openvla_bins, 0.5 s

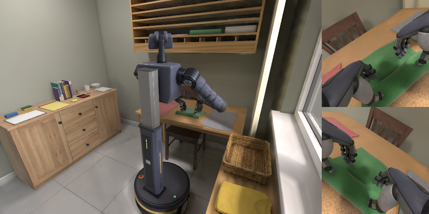R 354 56 1671, -21 90 38, 34 -29 89, 40, tips 15 19 124, 21 74 125, 4 75 125, -13 75 121, -28 77 109. L 240 34 1732, 15 97 19, -64 24 -73, 40, tips 15 -19 125, 21 -75 125, 4 -75 125, -12 -75 122, -27 -77 109. Base. Camera 788, -3 -92 -39

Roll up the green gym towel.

122 121 116 134 129 125 107 128 128 128 128 128 128 128 128 128 128 128 128 128 128 128 123 121 115 134 129 124 107 128 128 128 128 128 128 128 128 128 128 128 128 128 128 128 128 128 128
